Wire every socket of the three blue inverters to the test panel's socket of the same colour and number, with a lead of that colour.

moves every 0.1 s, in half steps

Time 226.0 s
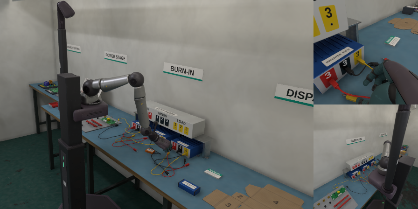C516 R532700654523582552591500459015t515526624i515569625m506543574r490540566l479540559e474574636

hold
hold
hold
hold
R502510512500498498500t500502500i500497500
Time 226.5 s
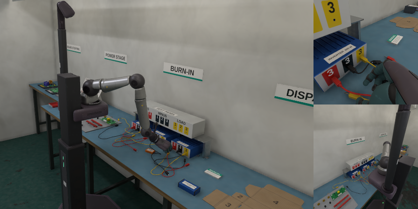C516 R532702656523582552591500459015t515526624i515569625m506543574r490540566l479540559e475576637

R506524523500496498500t500509498i501490498m500500499r500500498l500500499
R507538530t500503499i500496499m500500501r500500499l500499500
R506546525500496500500t501511497i501490497m500500498r500500498l500500499
R504542515t500500501i499500500m500501501r500500501l500500501
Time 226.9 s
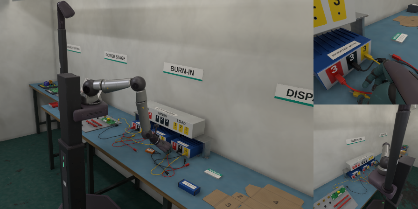C516 R533707660523582553592500461005t516532623i516562624m506543573r490540565l479539559e477581639

R499534508t501507499i501493499m500501498r500500498l500500499
R498520502t499493502i499507502m500500502r500500501l500500501
hold
Rt499492502i499507502m500500502
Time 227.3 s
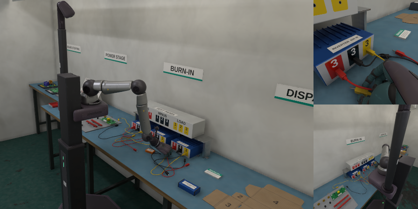C516 R534712661522582553592500462008t515531624i516564625m506543574r490540565l478539559e478586639

Rt499496501i499503501
Ri499500500
Rt499498500
Rt499506500i500493500
R498496500i501494500
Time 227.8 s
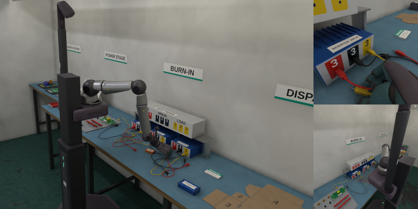C516 R534712661522582553592500462008t516530625i515563626m506544575r490540566l478539559e478586639

Ri501493500
R498496500t499506500i501493500
Rt500505500i501494500
Rt501505498i501494498m500500499
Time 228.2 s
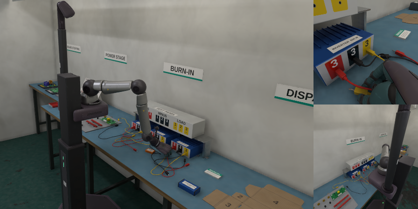C516 R534712660522582553592500462002t515534625i516559627m506544574r490540566l478539559e477586639

R495496493t501511497i502488496m500500497r500500498l501500498
R489496480t501516495i502484494r500500497
R482496461m500500497l501500497
R473496443m500500497r500500497e487496466
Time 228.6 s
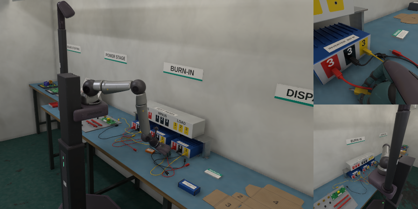C516 R532711657522582553592500462001t515535625i516558626m506544571r490540563l479539557e477585637

R470496432m500500497r500500497l501500498
R469496430m500500497r500500497l500500498
R472498435
R476498447m500500497r500500497l500500498
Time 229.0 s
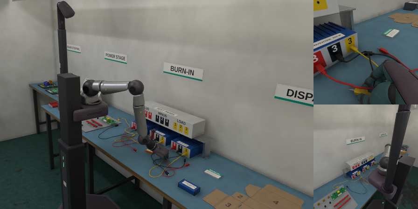C516 R528711646522582553592500462001t514535625i516558626m506544568r490540560l479539555e474585630

R482498463
Rm500500497r500501498l500501498
hold
Rm500500497r499501499l500501499
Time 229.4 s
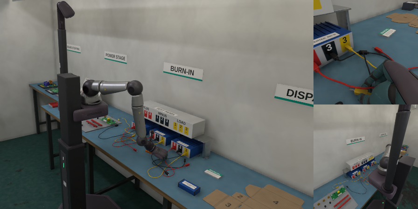C516 R526711642522582553592500462001t514535625i516558626m507544564r490541558l479540552e473585627

hold
Rm500501498r500501499l500501499
Rr500501499
Rt501509497i501491497m500500502r500500501l500500501
Rt501499499i500502499m500499504r500501504l500499503
Rt500492499i499509499m500499509r500499505l501498507
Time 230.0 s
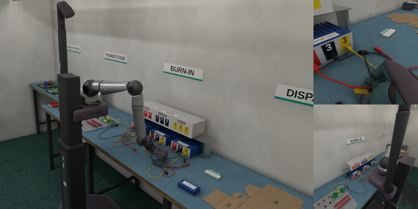C516 R526711642522582553592500462003t515534624i516559626m507544566r490542559l478540554e473585627

Rt500491499i499510499m500499505l500499504
Rt500491500i499509500r500498504l500500503
Rt500496500i500504500m500500502l500500502
Rr500500502l501499502
Ri500499500r500500502l501500501
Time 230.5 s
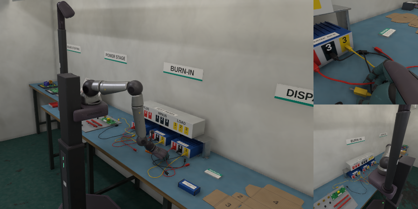C516 R526711642522582553592500462016t515525624i515569625m507543572r490540565l479539559e473585627

Rm499500502l501500501
R498496500m499500502r500500501
R498482500
R496466497
R492454487
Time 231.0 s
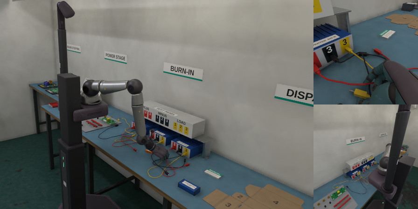C516 R526708642522582553592500462016t515525624i515568625m506543573r490540566l479539560e472583627

R486454475
R483464467
R485474469
R489484478
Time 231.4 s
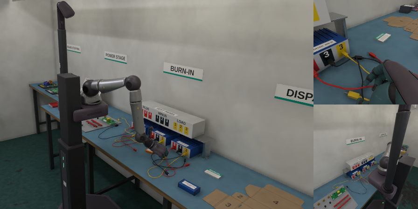C516 R524703637522582553592500462016t515525624i515568625m506543573r490540566l479539560e470577625

hold
R496496497
hold
hold
R503510517500498500500t500501500i500498500
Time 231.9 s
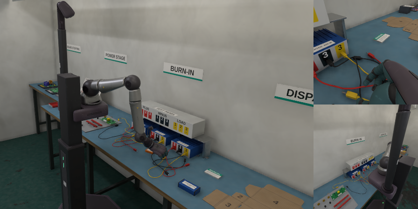C516 R523702636522582553592500462016t515525624i515568625m506543573r490540566l479539560e469576624

R509522532t501505499i501494499m500500499r500501499l500500499
R514538541500496500500t500501500i500499500m500500501r500501500l500499500
R512546536t500505499i500495499m501500500r500500499l500500499
R506544523t500499500i499500500m500500501r500500501l500500501
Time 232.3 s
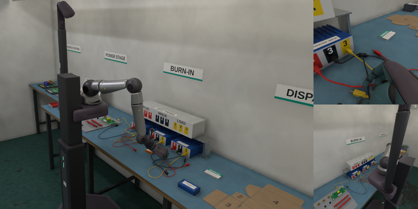C516 R526708642521582554593500464010t515529623i515564625m506543574r490540565l479539559e471581626

R502536512t500504500i500495499m500500499r500500499l500500499
R497522506t500498501i500501500m500500501r500500501l500500501
Rt501503499i501496499m500500499r500500499l500500499
Rt500498501i500503501m500501501r500500501l500500501
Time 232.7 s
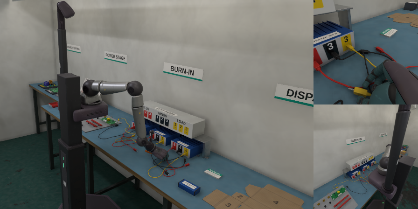C516 R526712643521582554593500464008t515530623i516563624m506543573r490540565l479539559e473585627

Ri499503501
R498502502i499504501
Ri499504501
hold
R498500502t500506500i500498501
R498498502
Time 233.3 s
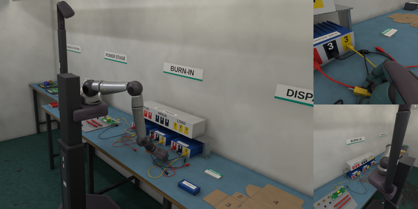C516 R526712643521582553593500464010t515529625i516563625m506544574r490540566l478539560e473585627

R498498502t500506500i500497501
Rt500506500i500494500
Rt500501500i501493500
Ri501492499
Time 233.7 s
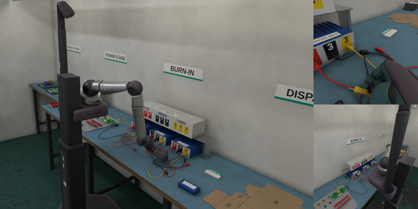C516 R526711643521582553593500463003t515534625i515560627m506544574r490540566l478539560e473585627

R498492502i502491499
R496478501t500504499i501493499
R496462501t501511497i502489496m500500499r500500499l500500499
R498452500t501519494i502484493m500500497r500500497l501500497
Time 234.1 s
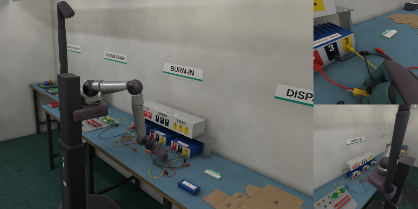C516 R526709643521582553593500464003t515532625i516556627m506544574r490540566l478539560e472582627

R498458500t502523492i503480491
R498472500500498500500t502522493m500500497r500500497l501501497
Rm500500497r500500497l501500497
Ri498481492m500500497l501500498
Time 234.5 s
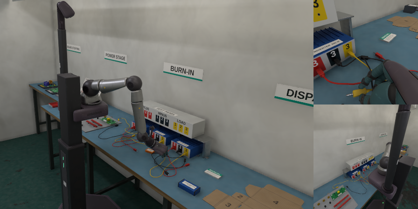C516 R526704643521582554593500464000t511536624i523555626m506544570r490540562l479539556e471577627

Rm500500497r500500497l500500498
hold
Rm500500497r500500497l500500498
hold
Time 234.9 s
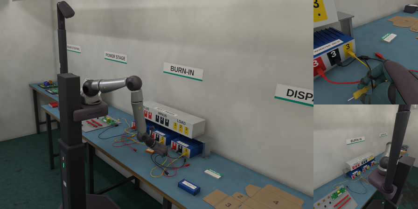C516 R526704643520582554593500464000t509537624i525554626m506544567r491540559l479539554e471577627

Rt508517494m500500497r499501498l500501498
hold
hold
Rt509517494m500501498r500501499l500501499
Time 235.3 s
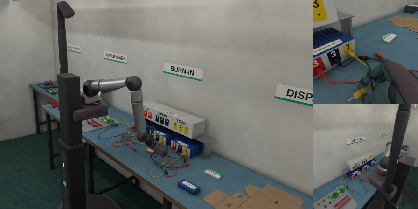C516 R526704643520582554593500464000t509538624i525554626m506544564r490541557l479540552e471577627

R495502493
R491510480
R487520467i495482492r500502499l500501499
R484526463
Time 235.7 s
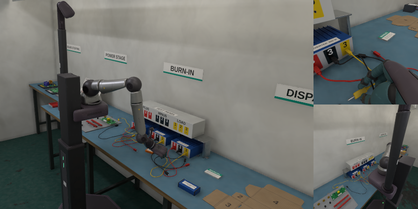C516 R525706639520582554593500464000t509537624i523555626m506545562r490542556l478542551e471579625

R485528467
R489528478
R493522491
hold
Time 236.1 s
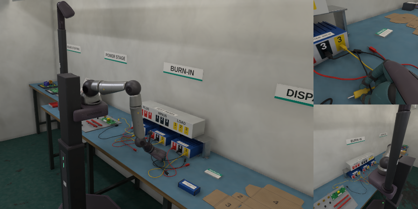C516 R523710636520582554593500464000t509537624i521555626m506545562r490543556l478542551e470584622

R496504499
hold
hold
hold
Rt507513496i498484493
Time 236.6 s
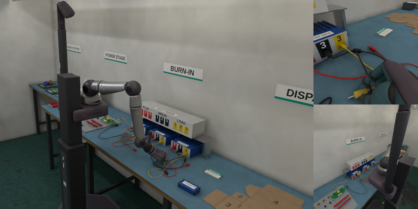C516 R523711636520582554593500464000t509537624i521555626m506545562r490543556l478542551e470584622

Rt502505499i499495498
Rt500499500i501501500
Rt500498500i502503500
Rt500496500i501504500
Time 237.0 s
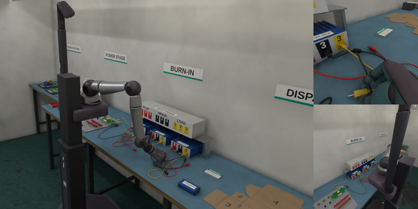C516 R523711636520582554593500464003t509534624i521558626m506545562r490543556l478542551e470584622

Rt503488500i499513499m500499505r500498504l500498504
Rt505491500i497511499m500498507l500499503
Rt505495500i496507499m500499508r500498507l501498506
Rt503500500i497501500m500500506r500500504l501499502
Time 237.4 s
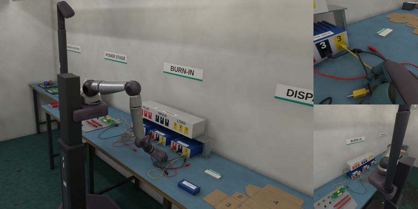C516 R523711636520582554593500464016t514525624i517569625m506543570r490541561l478540555e470584622

Ri498499500m500500505r500500502l500500502
Rt501501500i498499500r500500502l500500502
hold
Rr500500502
Rr500500502l500500502
R498496500
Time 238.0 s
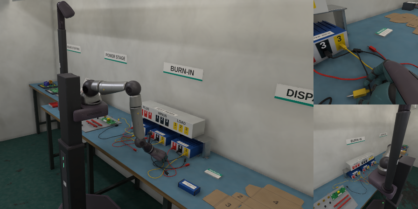C516 R523711636520582554593500464015t515526624i515568626m506543574r490541565l478540559e470584622

R498484498
R497468493l501499501
R492458485
R486458473
